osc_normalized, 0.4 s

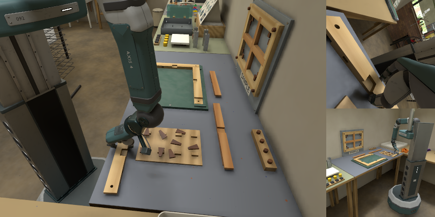R 364 48 818, -18 28 -94, -85 -53 0, 22, tips 15 20 124, 15 69 125, 7 43 73. Base. Camera 751 -266 1366, -44 66 -62, 83 56 1

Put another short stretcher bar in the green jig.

[0.001, 0.001, 0.117, 0.000, 0.000, 0.000, 0.91, 0.021, 0.146, -0.101, 0.030, -0.128, -0.104, 0.000, 0.000, -0.022, 0.000, 0.000, 0.000]
